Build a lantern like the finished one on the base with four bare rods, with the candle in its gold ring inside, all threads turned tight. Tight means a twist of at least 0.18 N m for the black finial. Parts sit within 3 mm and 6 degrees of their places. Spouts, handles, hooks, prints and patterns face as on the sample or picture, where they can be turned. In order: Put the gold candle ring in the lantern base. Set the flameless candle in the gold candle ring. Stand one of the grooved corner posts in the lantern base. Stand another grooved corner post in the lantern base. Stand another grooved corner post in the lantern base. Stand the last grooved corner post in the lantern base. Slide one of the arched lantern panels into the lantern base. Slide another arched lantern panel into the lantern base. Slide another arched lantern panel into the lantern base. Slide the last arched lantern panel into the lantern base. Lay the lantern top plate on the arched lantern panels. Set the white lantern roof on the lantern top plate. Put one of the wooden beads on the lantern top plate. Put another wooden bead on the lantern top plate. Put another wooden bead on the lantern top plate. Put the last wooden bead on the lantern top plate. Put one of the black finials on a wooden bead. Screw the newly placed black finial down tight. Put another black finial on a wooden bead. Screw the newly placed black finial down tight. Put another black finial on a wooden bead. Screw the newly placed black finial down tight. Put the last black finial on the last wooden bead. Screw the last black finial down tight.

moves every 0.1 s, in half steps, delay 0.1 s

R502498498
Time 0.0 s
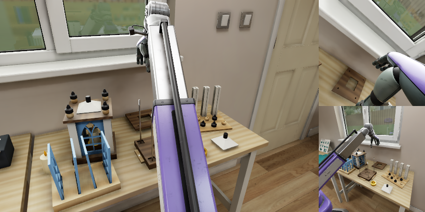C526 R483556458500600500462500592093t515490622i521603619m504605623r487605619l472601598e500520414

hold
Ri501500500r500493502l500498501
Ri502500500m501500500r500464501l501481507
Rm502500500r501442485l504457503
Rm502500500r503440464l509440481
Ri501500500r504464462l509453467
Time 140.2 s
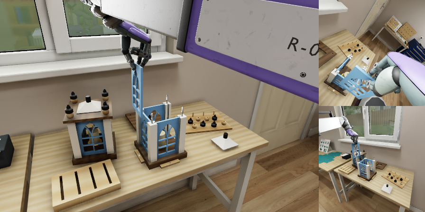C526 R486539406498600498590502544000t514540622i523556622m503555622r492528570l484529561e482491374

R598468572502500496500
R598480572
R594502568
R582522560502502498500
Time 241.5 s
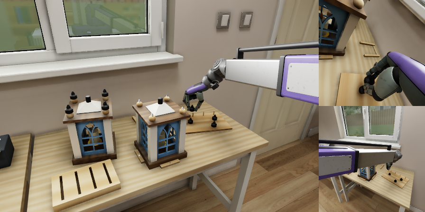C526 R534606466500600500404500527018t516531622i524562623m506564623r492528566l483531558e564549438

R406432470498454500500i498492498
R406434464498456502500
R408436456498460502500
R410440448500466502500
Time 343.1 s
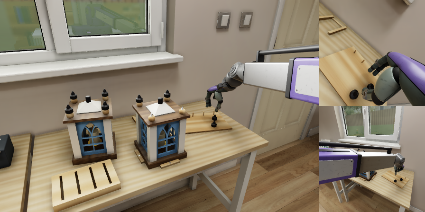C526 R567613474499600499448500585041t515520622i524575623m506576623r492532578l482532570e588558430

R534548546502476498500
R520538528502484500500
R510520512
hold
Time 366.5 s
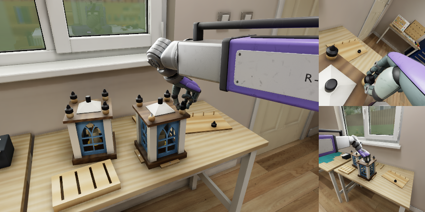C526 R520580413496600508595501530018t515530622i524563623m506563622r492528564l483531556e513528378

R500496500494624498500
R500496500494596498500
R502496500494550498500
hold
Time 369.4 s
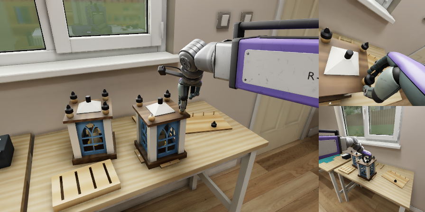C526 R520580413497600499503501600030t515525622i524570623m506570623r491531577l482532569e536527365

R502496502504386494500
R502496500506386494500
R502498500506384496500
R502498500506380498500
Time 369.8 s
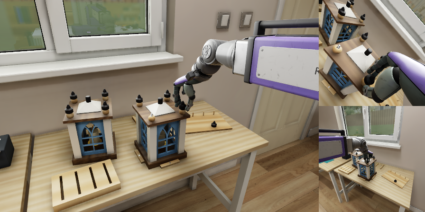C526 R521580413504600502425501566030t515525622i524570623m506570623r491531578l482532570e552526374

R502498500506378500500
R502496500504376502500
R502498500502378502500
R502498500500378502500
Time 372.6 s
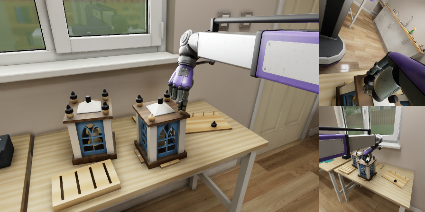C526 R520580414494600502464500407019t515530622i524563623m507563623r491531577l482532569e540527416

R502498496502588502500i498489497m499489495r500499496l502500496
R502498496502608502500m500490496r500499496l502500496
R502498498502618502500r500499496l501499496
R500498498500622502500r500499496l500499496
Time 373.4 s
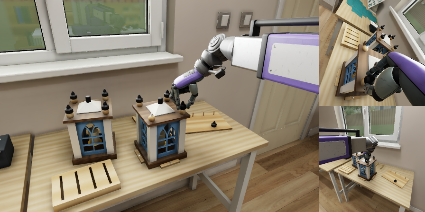C526 R520580413502600506401501516018t514530622i524562623m507563623r492528569l483530559e556527386

R502498500496618504500r500500497l500501499
R504498500496616506500
R504498500498616508500
R504498498498616508500t504519494r500501498
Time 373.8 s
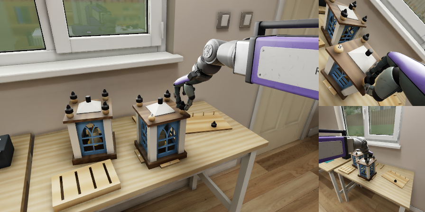C526 R520580414499600499452501588018t514530622i524562623m506563623r492528566l483531557e547527368

R504498498500616506500
R504498498502618506500
R502498498504622504500
R502498498504626502500
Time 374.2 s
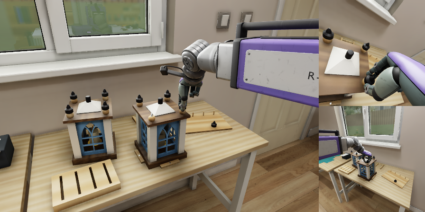C526 R521580413493600501530501595018t515530622i524562623m506563623r492529565l483531557e531527365

R502498498502626500500
R500498498500624498500
R500498498498626498500
R498498498496626498500
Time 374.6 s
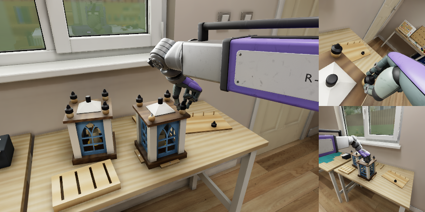C526 R521580414495600508592501540018t515530622i524562623m506563623r492529565l483531557e513528378

R498498500494624498500
R500498500492596498500
R500498500494550498500
hold
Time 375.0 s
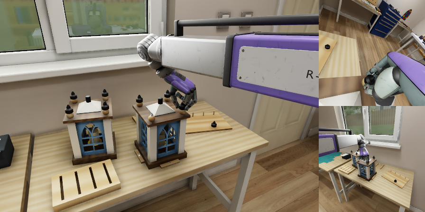C526 R521580414501600507596501473018t515530622i524562623m506563623r492529565l483531557e508528394

hold
Rt503518494i499491498r500500498
Rt501509497i499496499m500496498r500500499
R500498498500496498500t499500500i499500500m500501500r500500501
R500498498500494498500t500499500i500501500r500500501
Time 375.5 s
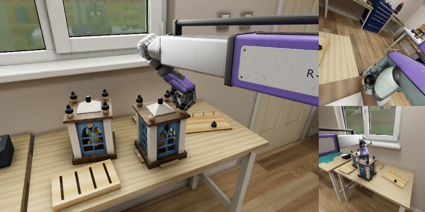C526 R520580413501600506594500467019t515530622i524563623m506563623r492529564l483531557e507528396

R502498498500488500500
R502498498500470500500t500499500i500501500m500501500r500500499
R502498498502450500500t500498500
R502498498504420500500t500495500i499506500m500505500r500500501l500500501
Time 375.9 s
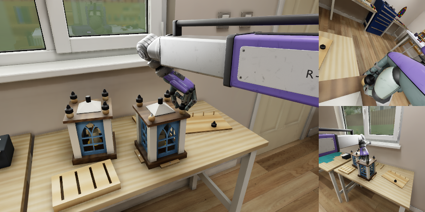C526 R520580413501600506597500476022t515528622i524565623m506565623r492529565l483531557e507528393

R504498498504396500500t500496500i500509500m500506500r499501505l500499505
R506498498504382500500t500498500i500505499r499501505l500499507
R506498498502380500500i500500499m500501500l500500506
R504498500500378500500t500501500r500501503l500501504
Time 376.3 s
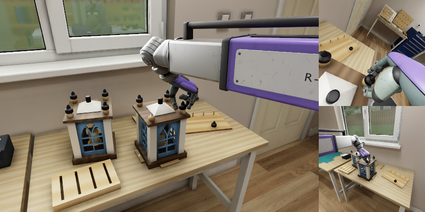C526 R520580413496600507588500548033t515524622i524572623m506571623r492529570l483530562e518528372

R504496500500378498500r500501503
R502496500500380498500r500501503l500501502
R502496500500378496500r500501503l500501502
R502498502500380494500r500501503l500501502
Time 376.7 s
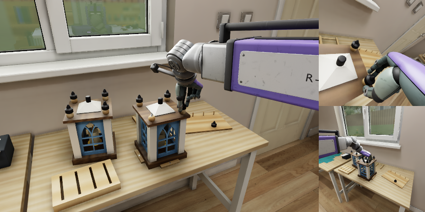C526 R520580413495600501524501597031t515525622i524570623m506570623r492531574l482531565e536527364

R504498502502384492500r500500503l500501505
R502498502504384494500
R502496500506384494500
R502496500506384496500
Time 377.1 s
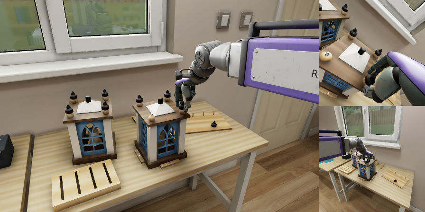C526 R520580413501600499455501589031t515525622i524570623m506570623r492531578l482532569e547527368

R502498500506382496500l500500501
R502498500506378500500
R502496500504376502500
R502496500502376502500
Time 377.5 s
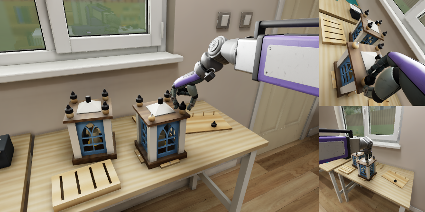C526 R521580413502600507402501520031t515525622i524570623m506570623r492531578l482532570e556527387

R502498502502378502500
R504498502498378502500
R504498502496378500500
R504498502494378496500
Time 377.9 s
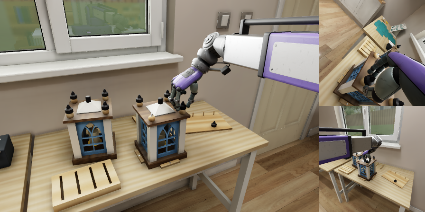C526 R521580413495600508419501441031t515525622i524570623m506570623r492531578l482532570e550527407

R500496500494382496500
R500496500496416496500
R500496500496458498500
hold
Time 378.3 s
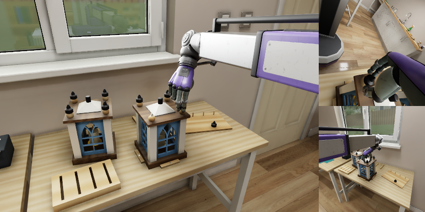C526 R520580413494600502473501404031t515525622i524570623m506570623r492531578l482532570e537527417

hold
Rt500502499m500499500
Rt500506499i500497500m500495500
R504498498500502500500t500506500i500496500m500495500
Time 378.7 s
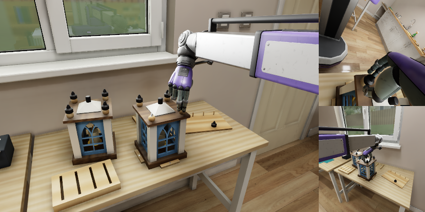C526 R520580414494600501475500403027t515527622i524570623m506568623r492531578l482532570e536528418

Rm500495500
R502498498500504500500t500498500i500496500m500495500
R502498498500510500500i500496500m500495500
R502498498500522500500i500496500m500500499
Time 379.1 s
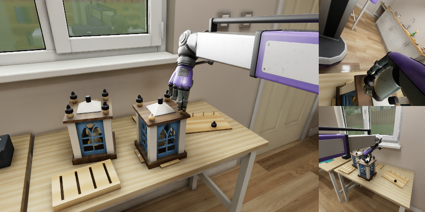C526 R520580413494600501473500404022t514528622i524565623m506564623r492531578l482532570e537528417

R504498498502538502500i500496500
R502498500502564502500t501501500i500499500m500498499
R502498498502588504500t501508498i499497499m500494499r500500498l500500499
R502498498502608504500t502514496i499494499m500491498r500499496l501499497
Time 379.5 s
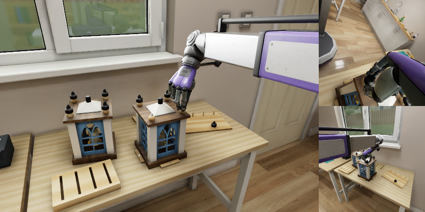C526 R520580413495600504437500423020t515528622i524563623m506563623r492531578l482532570e546527411

R502498498502618502500t502518494i498491498m499489496l501499496
R502498498500622500500r500499496l502499496
R502498498500624500500r500499496l502500496
R502498500498626500500r500499496l501500496
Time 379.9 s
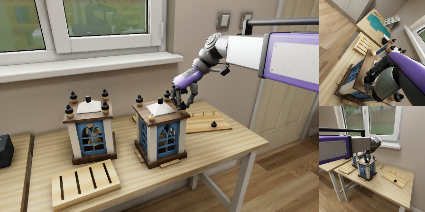C526 R520580413500600506400500494017t515530621i523563623m505562623r492530574l484531565e556527392

R502498500496626502500r500499496l501499496
R502498500494622504500i499491498r500499496l500499496
R504498500494620504500r500499496l500500497
R504498500496616506500t502515495r500499496l500500498
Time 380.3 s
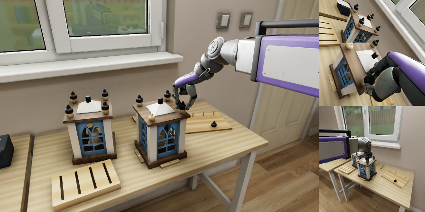C526 R521580414502600500429501570017t515531621i524563623m505562623r492528569l483530559e552527374

R504498498498614506500r500499496l500501498
R504498498500616508500
R502498498500618508500
R502498498502622506500r500501498
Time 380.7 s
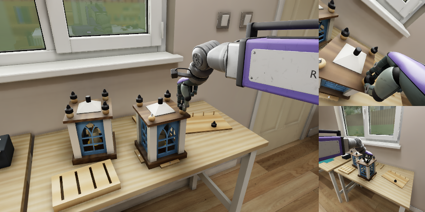C526 R521580413495600499499501600017t515531621i524562623m505562623r492528566l483531557e540527365

R502498498502624504500
R502498496504624502500
R500498496504624502500r499501498
R500498498502624500500
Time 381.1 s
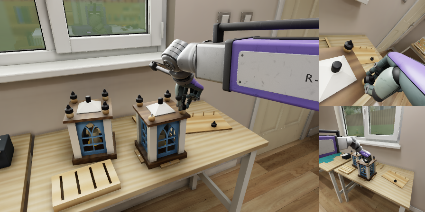C526 R521580413493600506574501567017t515530621i524562623m505561623r492529565l483531557e522528369

R500498498498626498500
R498498500494626498500
R498498500492624498500
R500496500494594498500
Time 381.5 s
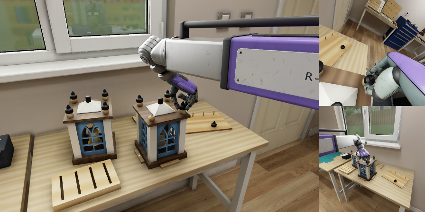C526 R521580413499600508599501488017t515530621i524562623m505561623r492529564l483531557e508528389

R500496500496550498500
hold
hold
hold
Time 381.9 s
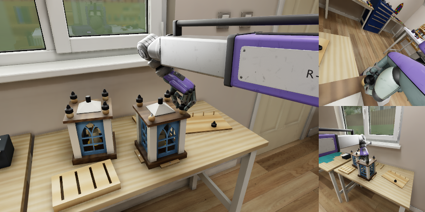C526 R521580413502600506594500467017t514530621i524562623m505562623r492529564l483531557e507528396

Rt501507498i499496499m500496498r500500499
R500498500500498500500t500499500i500501500m500501500r500499500
R500498500500494500500r499500500
R502498498500488500500t500499500r500501500
R502498498500470500500t500499500i499500500m500500499r500501500
